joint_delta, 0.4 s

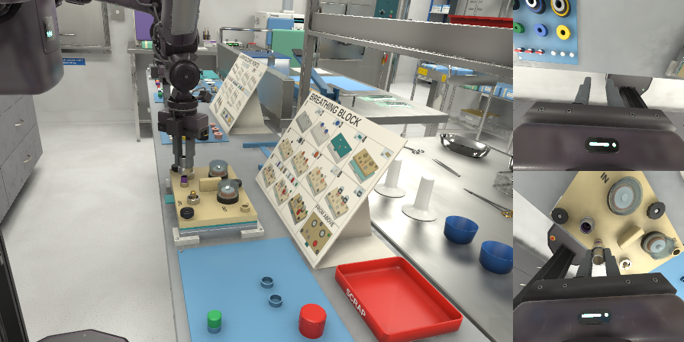R joints 104 4 -121 104 -58 7 -42, 381 16 966, 0 0 -100, 77 -64 0, 21. L joints 118 85 -126 118 -82 -2 -58, 368 389 1021, 0 0 -100, 0 -100 0, 27. Torso joints 835. Base. Camera 297 -837 1321, 27 87 -40, 96 -28 6

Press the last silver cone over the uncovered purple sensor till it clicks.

R471494481484519476490479 L500500500500500500500500 B500500500
